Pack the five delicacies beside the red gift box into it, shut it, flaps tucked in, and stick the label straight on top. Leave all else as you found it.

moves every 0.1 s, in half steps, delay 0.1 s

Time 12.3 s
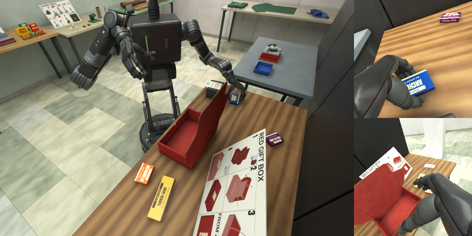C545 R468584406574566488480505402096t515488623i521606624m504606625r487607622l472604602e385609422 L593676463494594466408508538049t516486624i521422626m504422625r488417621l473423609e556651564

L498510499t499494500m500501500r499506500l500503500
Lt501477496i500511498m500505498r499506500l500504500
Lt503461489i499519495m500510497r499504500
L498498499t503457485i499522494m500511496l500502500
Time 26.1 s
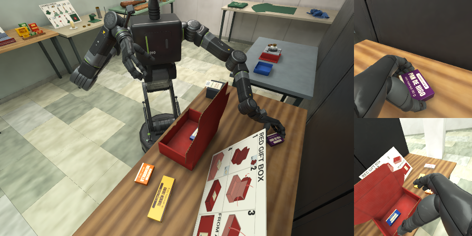C545 R468584405574566489480505402096t515488623i521606624m504606625r487607622l472604602e385608422 L624675381523578442403513479076t515500624i521410625m504409625r488410622l473408608e584616478

Lt503451492i499518501m500508499r499497500
L499494502t502457493m501514499r500506500
L499472504t502459491i499523498m501520498l499500500
L494448510t501461491i499525498m501522498
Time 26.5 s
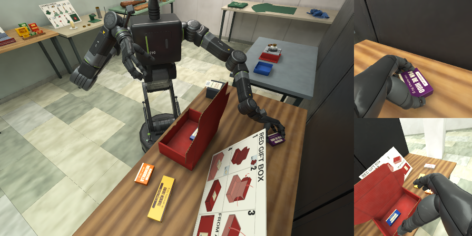C545 R468585405574566489480505402096t515488623i521606624m504606625r487607622l472604602e385608423 L624674381523578442403513479071t517492625i521409626m503404625r487407621l473411609e584616479

L474430533t501460491
L451430558t500458491i499523499m501520498r501507500e547466555
L428444583e548470569
L414462597t500458491i499521499m501518498e541478570
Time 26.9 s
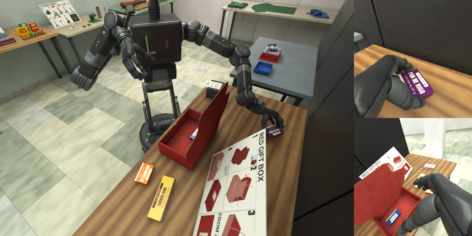C545 R468584405574566489480505402096t515488623i521606624m504606625r487607622l472604602e385608422 L618663388523578442403513478071t516493625i521410626m503405625r487408621l473413610e590612485

L405476604500502500500e533486567
L400478604500504500500
L397476601500506500500t500460492m502518498
L396474594500510500500
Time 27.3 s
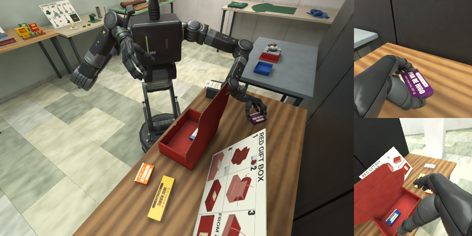C545 R468584405574566489480505402096t515488623i521606624m504606625r487607622l472604602e385609422 L599658409523578441403513480071t516493625i521410626m503405625r487408621l473412610e597608500

L392474592502512501500t499461492i499519499
L390474587502516501500t499462493m501517498e506494522
L386472581500518500500e504496510
L382472573500522500500
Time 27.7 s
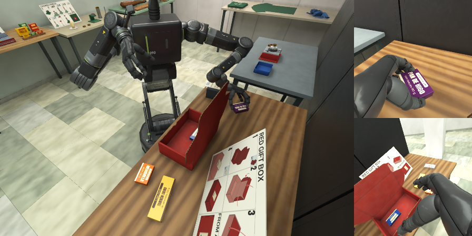C545 R468584405574566489480505402096t515488623i521606624m504606625r487607622l472604602e385609422 L581654423518578440402513488071t516494625i521411626m503405625r487408621l473412610e599608505

L376472556500526500500t499463493i499518499
L370474534500530500500
L367476498500536500500e470524425
L372480464500540500500e463518414
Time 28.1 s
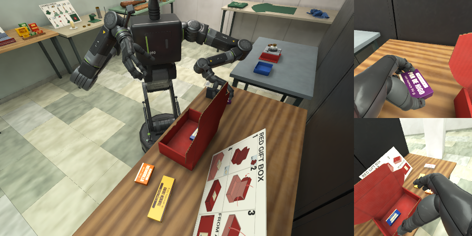C545 R468584406574566489480505402096t515488623i521606624m504606625r487607622l472604602e385609422 L558649432508578438401514504071t514494625i521411626m503406625r487408621l473412610e597610502

L384482430500542500500e460508413
L394486410502542501500t501464494i499516499m502516498e459504419
L408488396502540501500e462496429
L417490389499540502500e463492438
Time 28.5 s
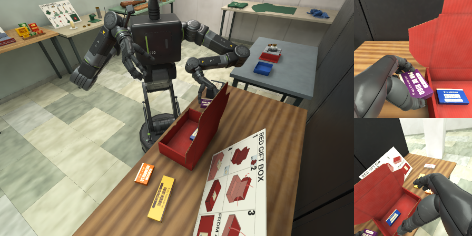C545 R468585405574566489480505402096t515488623i521606624m504606625r487607622l472604602e385609422 L534646417490579439407513533071t514494625i521411626m504406625r487408621l473412610e588613482

L423490385499538502500t501465495m501515499r501506500e463490442
L424492383497538501500i499515500e460490443
L427492382498536499500e458488444
L430498384498534499500i498516500e454490447
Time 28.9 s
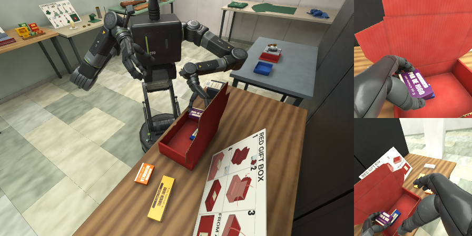C545 R468585405574566488480505402096t515488623i521606624m504606625r487607622l472604602e385609422 L521645398477578442416513552071t515494625i521411626m504406625r488408621l473412610e583611474

L439506389500528500500t501464494m502516498e451496450
L450518398499520502500t501462493i499518499e450504454
L466524418t502461493i499518499m502517498
L479524440497504501500t502460493
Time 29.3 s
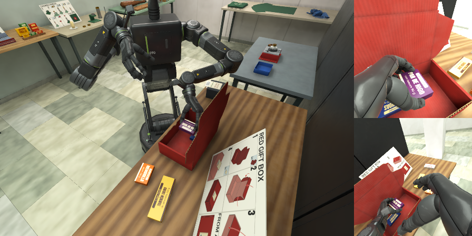C545 R468585405574566488480505402096t515488623i521606624m504606625r487607622l472604602e385608422 L510648378467579447425513565071t515494625i521411626m504406625r488408621l473412609e574610464

L491514468t502461493
L498504488
L503498499
hold
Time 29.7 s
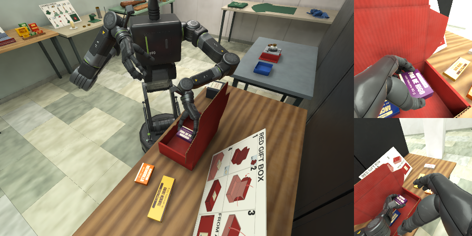C545 R468584405574566489480505402096t515488623i521606624m504606625r487607622l472604602e385608422 L508650372467578447426513566071t515494625i521411626m504406625r488408621l473412609e569612461

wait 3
L501498503
hold
hold
L502520501
L504546501
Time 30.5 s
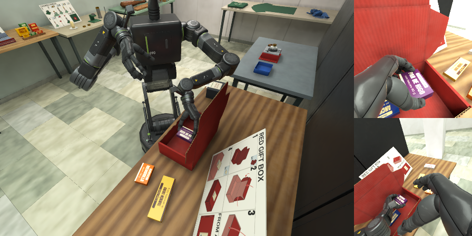C545 R468584405574566489480505402096t515488623i521606624m504606625r487607622l472604602e385608422 L508651371467578447426513566071t515494625i521411626m504406625r488408621l473412609e569612461

L504570500e493530506
L506576500500500500500e491530507
L504576500e489532506
L504570501e488534508
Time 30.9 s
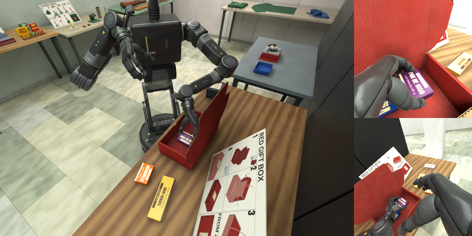C545 R468584405574566489480505402096t515488623i521606624m504606625r487607622l472604602e385608422 L509664371467578447426513566071t515494625i521411626m504406625r488408621l473412609e567619462

L502556501
L502538501500500500500
L501520503
hold
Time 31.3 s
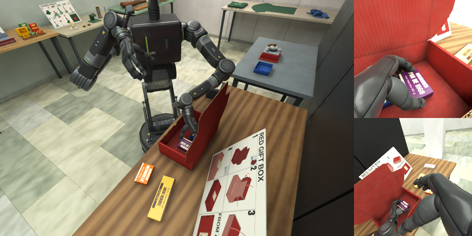C545 R468584405574566489480505402096t515488623i521606624m504606625r487607622l472604602e385608422 L509673371467578447426513566071t515494625i521411626m504406625r488408621l473412609e565623463

hold
Lt502462493i498518499
hold
L499502502t500481499i499509500m501508500r500503500l500499500
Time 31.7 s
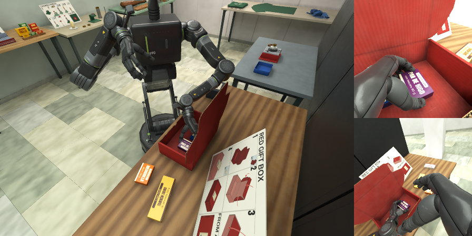C545 R468584405574566489480505402096t515488623i521606624m504606625r487607622l472604602e385609422 L509674371467578447426514566071t516494625i521411626m504406625r488408621l473412609e565623463

Lt499500500i500501500m500501500r500499500l500500501
L499500502t499501500i500499500m500499500l500499500
Lt499501500i500498500m500498500r500498500l500499500
L499484502t500501500i500497500m500498500r500498500l500497499
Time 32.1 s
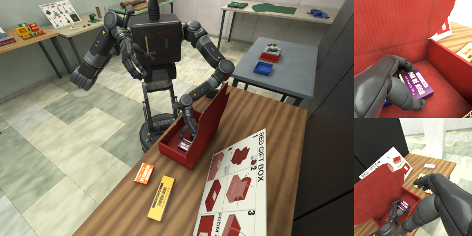C545 R468585405574566489480505402096t515488623i521606624m504606625r487607622l472604602e385609422 L509674371467578447426513566074t515497625i522410626m504404625r488407621l473411609e565623463

L499460504t500502500i500496500m500498500r500497500l500497499
L496428509t500511500i499492501m500492500r500493500l500491496e516464493
L490400520t500513499i499488499m500491500r500492500l499489495e520452493
L474390533i499491499r500493500l500492496e513450488
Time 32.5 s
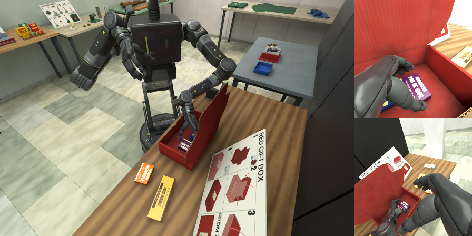C545 R468584405574566489480505402096t515488623i521606624m504606625r487607622l472604602e385608422 L509663372467578447426513566093t515506625i521400626m504396626r488400621l473405607e567618462

L450392545t500503499i500497499m500499500l499493497e497456480
L422414555m500503500
L396440560m500503500
L398466556i500497499
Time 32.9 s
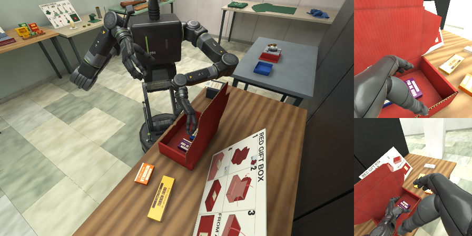C545 R468584405574566489480505402096t515488623i521606624m504606625r487607622l472604602e385609422 L496647381467578447426513566095t515509624i521401626m504396625r488396621l473399604e564612458

L416480544e444504469
L448488529
hold
L495498507
